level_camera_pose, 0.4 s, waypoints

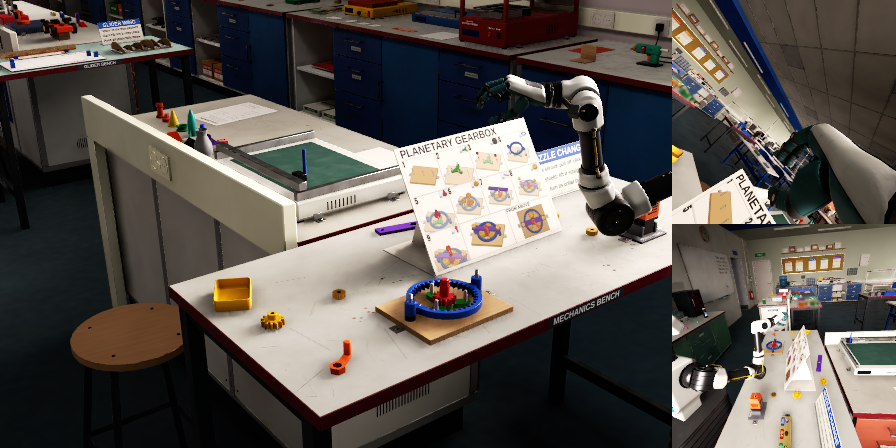R 346 501 1888, -78 60 16, -62 -79 -5, 35, tips 15 22 124, 23 71 125, 6 72 125, -10 40 66, -21 40 59. Base. Camera 885, -1 38 92, 100 3 0
R586625722422560516438421495035t500500500i500500500m500500500r500500500l500500500 B500500500

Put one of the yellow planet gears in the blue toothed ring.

R584626757446584505417448480034
